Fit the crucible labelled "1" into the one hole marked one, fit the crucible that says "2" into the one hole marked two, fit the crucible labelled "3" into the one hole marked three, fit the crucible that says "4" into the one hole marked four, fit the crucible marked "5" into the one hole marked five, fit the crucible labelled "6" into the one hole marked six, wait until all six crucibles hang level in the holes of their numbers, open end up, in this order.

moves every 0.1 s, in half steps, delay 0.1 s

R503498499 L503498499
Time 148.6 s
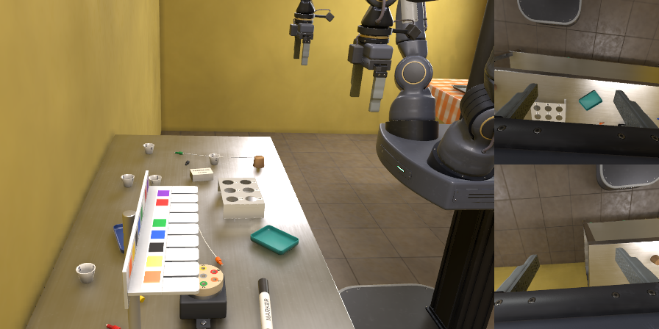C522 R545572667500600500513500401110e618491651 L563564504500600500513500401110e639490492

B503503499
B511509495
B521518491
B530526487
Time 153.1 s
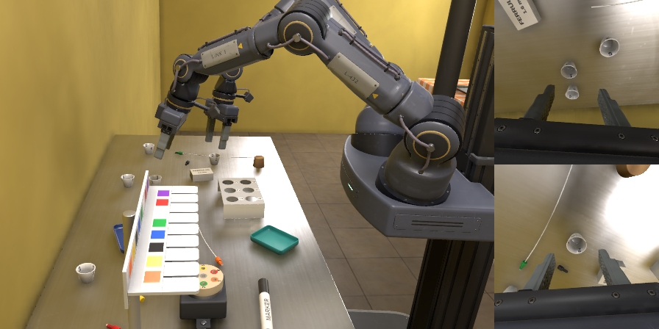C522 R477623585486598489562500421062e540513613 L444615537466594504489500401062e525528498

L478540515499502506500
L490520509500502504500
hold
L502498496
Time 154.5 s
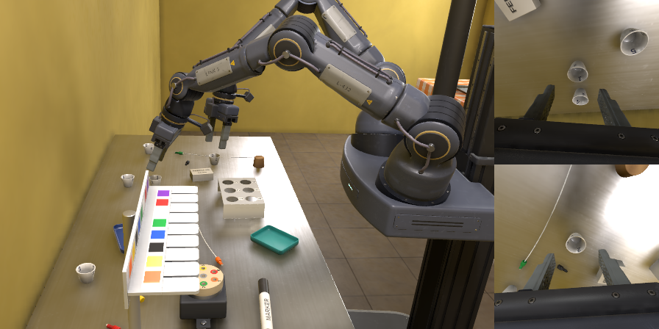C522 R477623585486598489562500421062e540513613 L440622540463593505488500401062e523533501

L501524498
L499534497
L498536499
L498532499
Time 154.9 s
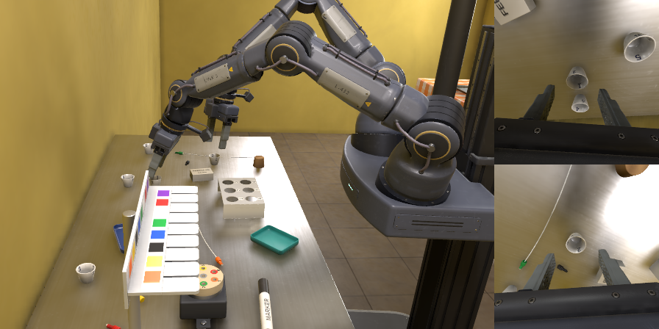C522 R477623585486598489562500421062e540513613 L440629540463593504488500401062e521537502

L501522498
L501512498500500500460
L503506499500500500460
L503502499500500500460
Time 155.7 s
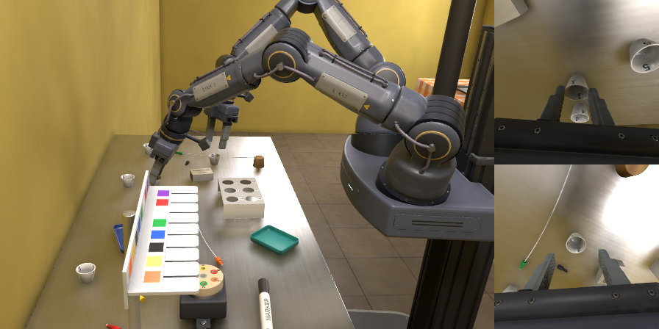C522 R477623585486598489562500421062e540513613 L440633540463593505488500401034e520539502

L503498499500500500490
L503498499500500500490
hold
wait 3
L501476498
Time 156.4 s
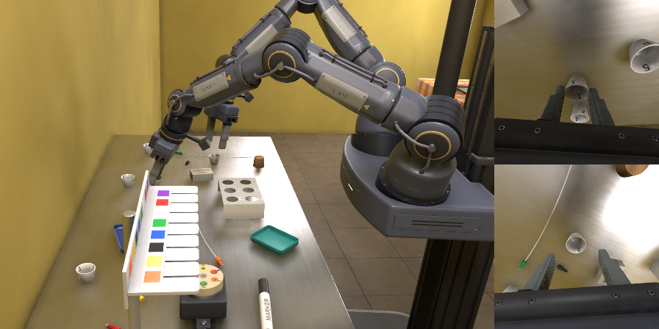C522 R477623585486598489562500421062e540513613 L440633540463593505488500401034e520539502

L503452497
L514434493500498500500
L529430484500496500500
L550442469500492500500
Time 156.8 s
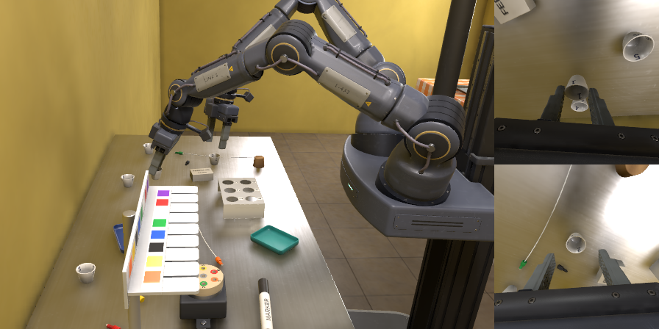C522 R477623585486598489562500421062e540513613 L442621538463593504489500401034e524529500

L573462457500488500500
L585480449500486500500
L588492448498486499500e544440478
L588498448498488499500e543448481
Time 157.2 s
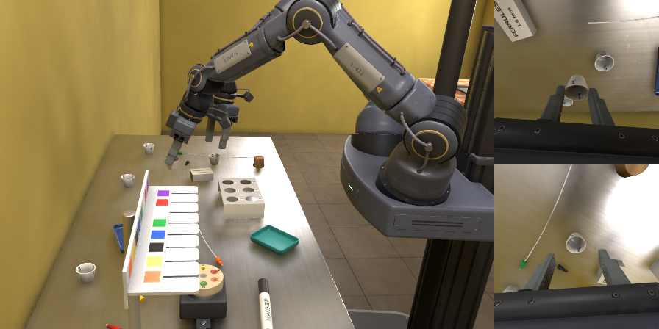C522 R478623585486598489562500421062e540513613 L457615529462592501497500400034e535513495

L588500448501488498500e548450490
L588500447501488498500e550454495
L588500448500488500500e550458495
L584500451498488499500
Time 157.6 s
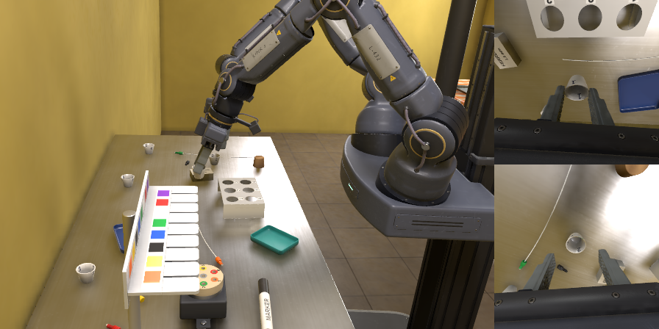C522 R477623585486598489562500421062e540513613 L475615518462593498506501400034e546503493

L582504452498486499500
L567512461500490500500
L549520471500494500500
L527528483
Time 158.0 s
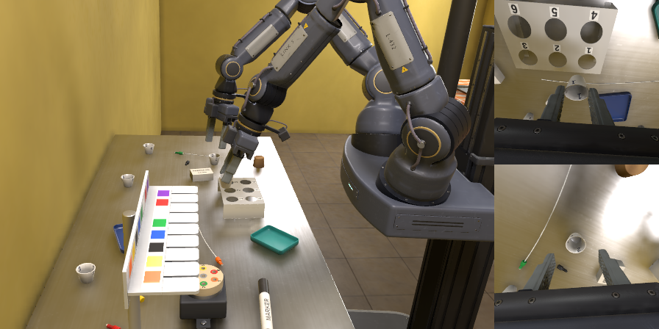C522 R478623585486598489562500421062e540513613 L491617509462593495514500401034e554498496

L509528495
L503516499
hold
hold
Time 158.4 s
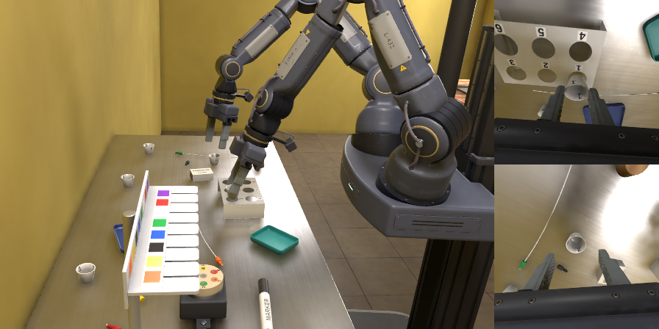C522 R477623585486598489562500421062e540513613 L493622508463593494515500401034e552500500

hold
R501514498 L501506498
R499532497 L499514497
R497540497 L499516497
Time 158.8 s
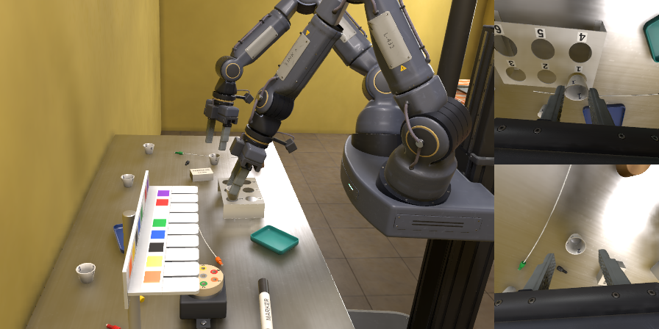C522 R477628584486598489562500421062e538515612 L492624508463593494515500401034e551501501

R499534497 L500514500
R501524498 L502508501
R503516499500500500460 L503506499500500500515
R503510499500500500460 L503502499500500500513
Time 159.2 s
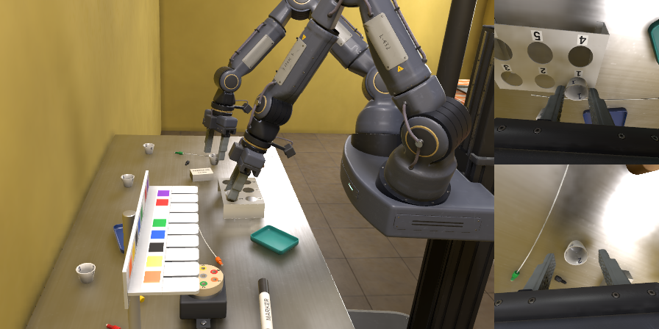C522 R477633584486598489562500421062e535518612 L492626508463593494515500401034e550502503

R500504500502500501460
hold
R503498499500500500460
R503498499500500500463
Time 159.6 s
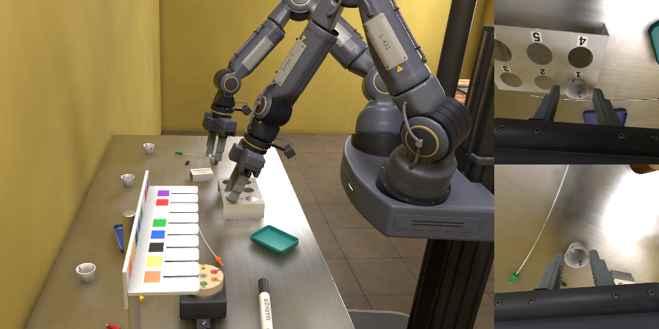C522 R477633584486599490562500421034e535519612 L492626508463593494515500401047e550502503

hold
hold
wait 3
R503474499 L503476499
R503450497 L498454495
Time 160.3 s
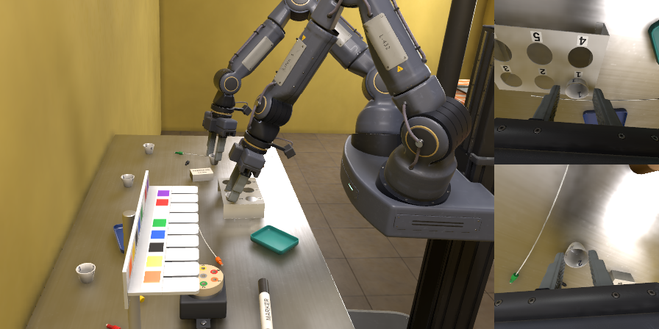C522 R477630584486598490562500421034e536517612 L492623508463593494515500401047e551501502

R506432481500498500500 L484450476500504500500
R510430463500496500500 L466458457500508500504
R514444436500490500500 L448474438500508500500
R522466414500482500500 L441490429500510500505
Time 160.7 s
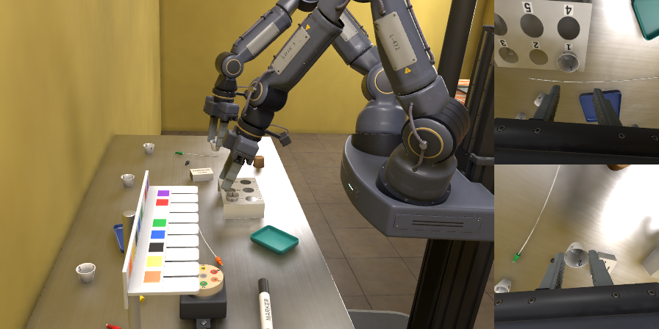C522 R479617574487598489566500425034e541510609 L483615498463593496510500400047e551498485

R523484401500480500500 L437498425500510500500
R526494400501482498500 L437500425500510500505
R526498400500484500500e481506459 L436498427500510500500
R526498398500484500500e481508457 L436498427500510500500
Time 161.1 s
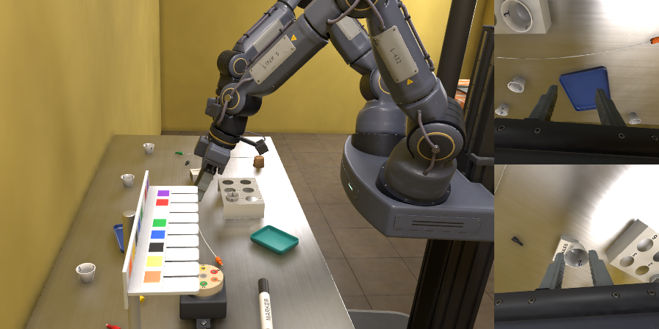C522 R483616555488599488575501433034e539509600 L471615483463593499503500400054e545504468

R526500398498484499500e481508448 L437498425499510502500
R523498401498484499500e482508446 L438498426501510503504
R524498404499484502500e484510447 L438498427502512501500
R524502408499484502500e484514445 L436500427500512500500
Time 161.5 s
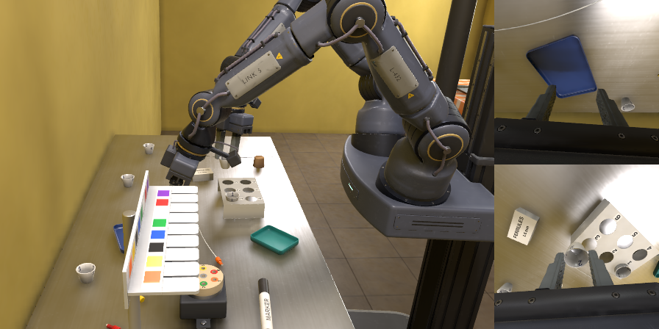C522 R489616530490599486583500444034e535511588 L454616465463593503494501400058e540514454

R521512420498486499500 L435498424499510502500
R517520440498490499500 L436498427499510502504
R510526467 L436504427499510502500
R504526491 L437510429499510502500
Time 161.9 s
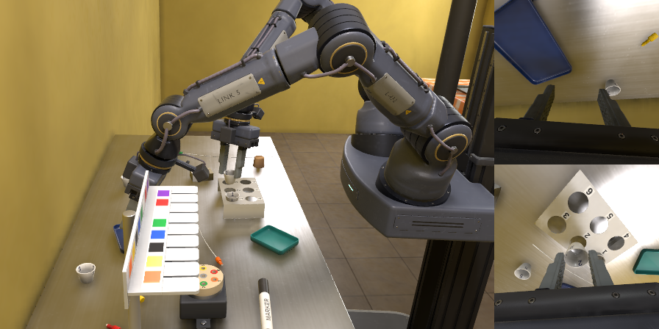C522 R491620519491599485586500449034e532514579 L442616451463593505487500401062e534527445

R502516501 L443516436500510500500
L449520441500510500500
L459522454499506502500
L471520466499504502500
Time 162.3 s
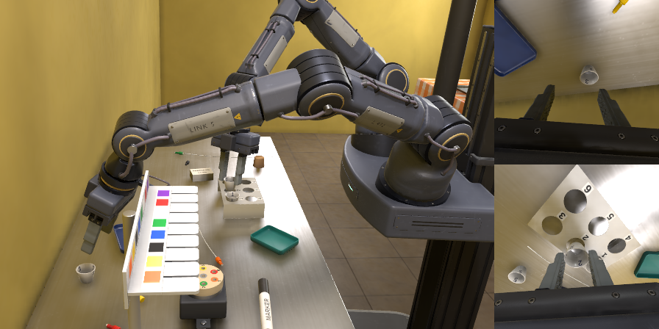C522 R491622519491598485586500449034e531515578 L430621438464593508480501402062e527544443

L486510483
R501500503
hold
hold
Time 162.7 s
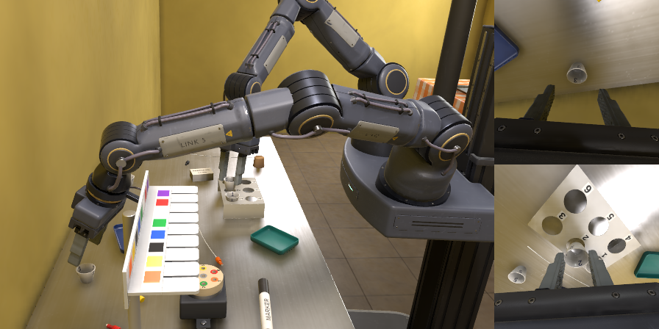C522 R491622519491598485586500449034e531515578 L428623435464593508479501402062e525549443

L501498503
hold
R503498503
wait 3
R501506503 L501514503
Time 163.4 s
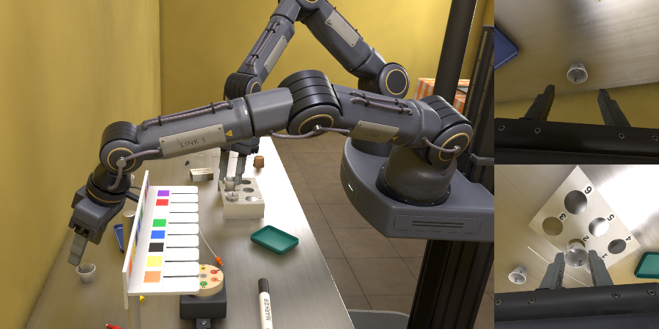C522 R491622519491598485586500449034e531515579 L428623436463593508479501402062e525549443

R501514503 L498530504
R501516503 L497538503
R502514501 L497532501
R504510502 L500524500
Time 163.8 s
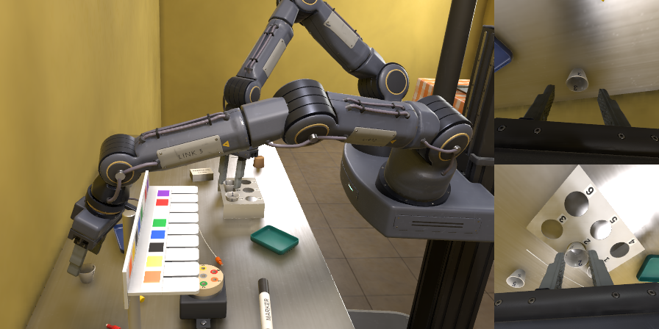C522 R491626519491598485586500449034e530517578 L427630436464593508479501402062e523554444

R502506501500500500515 L502516501499500502460
R502502501500500500513 L504508502499500502460
L504502502498500499460
hold
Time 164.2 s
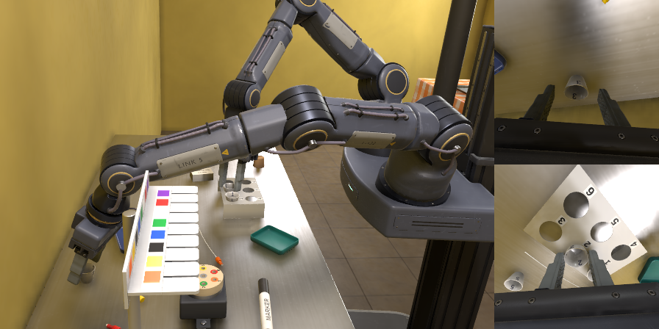C522 R491627519491599485586500449048e530517577 L427633435463593508479500402051e523556444

L501498503500500500460
L501498503499500502463
hold
L504498502500500500500
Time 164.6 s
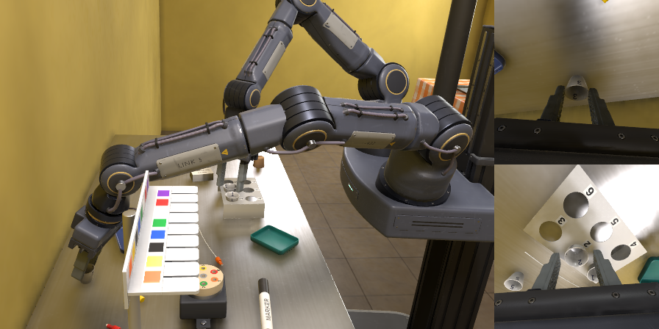C522 R491627519491598485586500449047e530517577 L427633436463593507479500402034e523556444

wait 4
L503498503
hold
L502498505
hold
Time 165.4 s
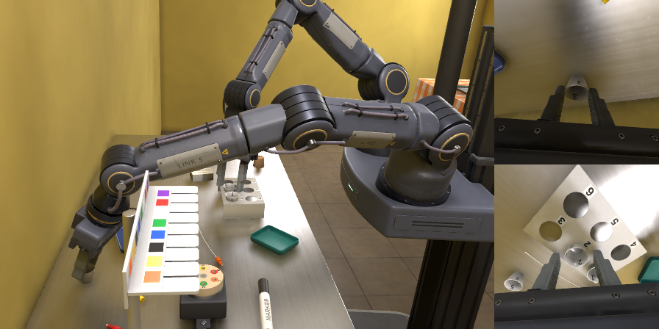C522 R491627519491598485586500449047e530517577 L427633436463593508479500402034e523556444

L503498503
hold
R501494503 L504494502
R501476503500502500500 L504474502
R498456504500504500503 L505448504500502500500
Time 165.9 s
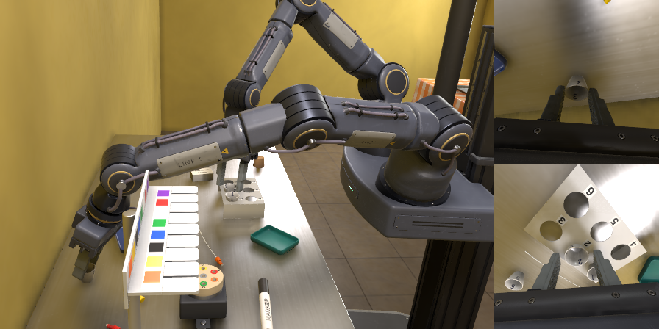C522 R491625519492599485586500449047e530516578 L427631436463593508479500402034e523554444

R482448507499508502500 L512428518
R460456513496514505504 L522426535500504500500
R435470520494522508500 L536442559500510500500
R417488525494528508507 L551466579500514500500
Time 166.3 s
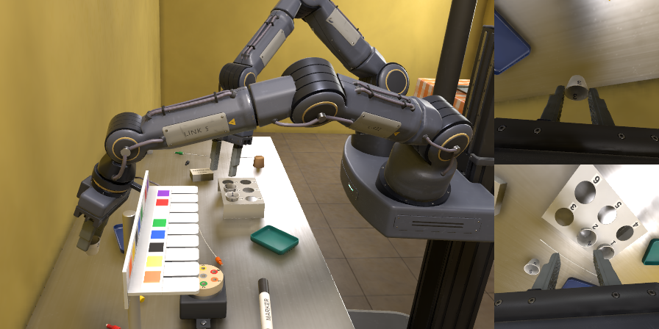C522 R483616522486598484580501440051e533514581 L431617443463593509475500403034e528540444

R406496527494530508500 L557484590500516500500e530438500
R403498528493532510503 L558494593500514500500e526448505
R405498529493532512500 L558498593501514498500
R406500527493530512500 L559498591501514498500
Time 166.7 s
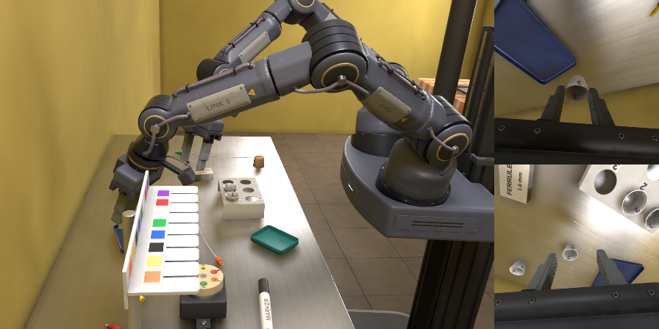C522 R462615527476596484564503423057e528519580 L444616462465593513465499406034e535526445

R405500529493530510500 L559498591500514500500
R403500528493532510505 L561498592500514500500
R407504529493532512500 L559498591501514498500
R413510526493530512500 L557498590501514498500
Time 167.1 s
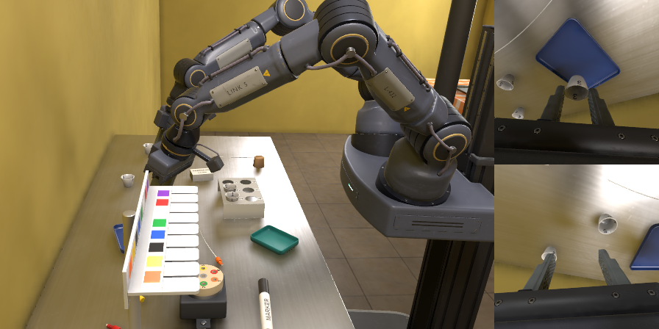C522 R440616533465593486544502410062e522528578 L456616482466593517455500411034e538518451

R420516524493528510500 L557498590500514500500
R430520522494524508500 L557498590500514500500
R445522517495520507500 L558500588500514500500
R460522513497516507500 L558498588500514500500
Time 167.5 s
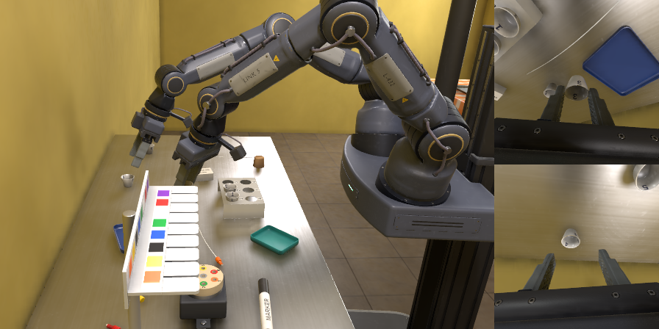C522 R424620538458590489526500403062e517541574 L469616502468593520446500416034e540511459

R479512508 L560498589500514500500
R495502502499502502500 L559498591500514500500
R502498501 L557500590501514498500
L555502585501514498500
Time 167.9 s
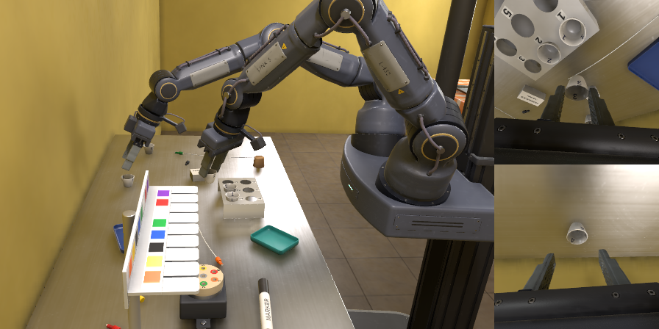C522 R421622539456589490522500403062e516544573 L481616521471593523438500422034e541507470

L546510570500512500500
L537520555500508500500
L523528532
L509526510
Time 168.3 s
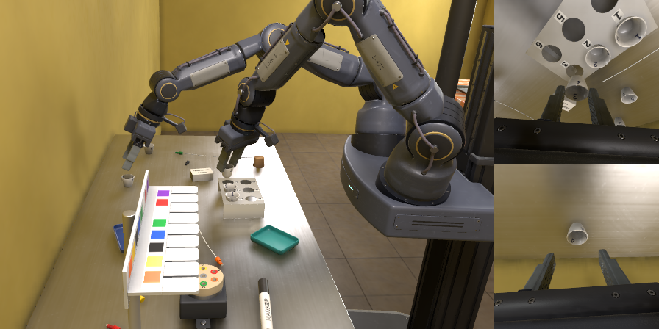C522 R421622539456589490523500403062e516544573 L489620533472593525433500426034e540507479

L502516501
hold
hold
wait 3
L501500498
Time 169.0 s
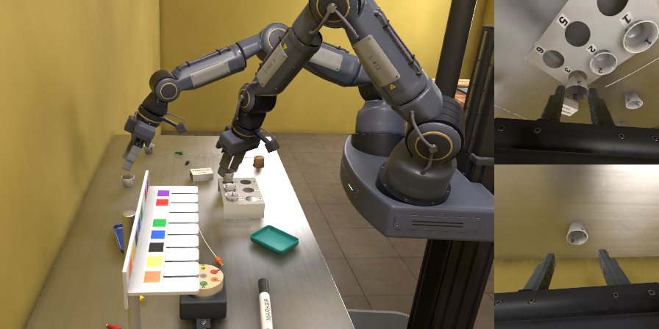C522 R421622539456589490523500403062e516544573 L489622533472593525433500426034e539508480

hold
hold
hold
R501516498 L504506502
R499532497 L504514502
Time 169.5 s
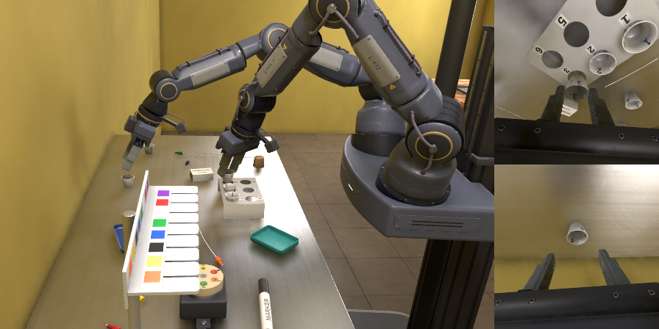C522 R421622539456589490523500403062e516545573 L489622533472593525433500426034e539508481

R499538497 L502516501
R499532497 L502514501
R501526498 L502510501
R502518501500502500460 L502506501500500500515
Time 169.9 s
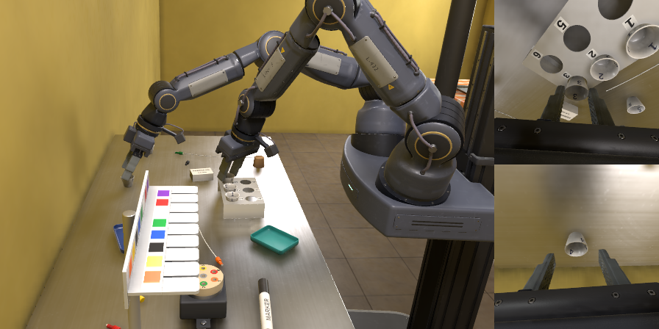C522 R421631538456589490523500403062e515550571 L489626533472593525433500426034e537509483

R502508501500500500460 L502502501500500500513
R502502501499500502460
L502498501
R504498502500500500460
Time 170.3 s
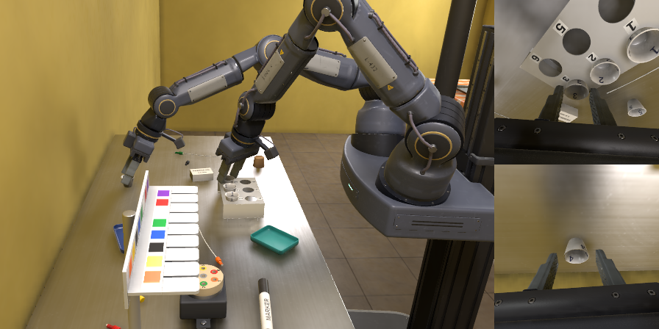C522 R421633538456589490522500402039e514551571 L489627533473593525433500426049e537510483

R503498499500500500466
hold
R502498501
hold
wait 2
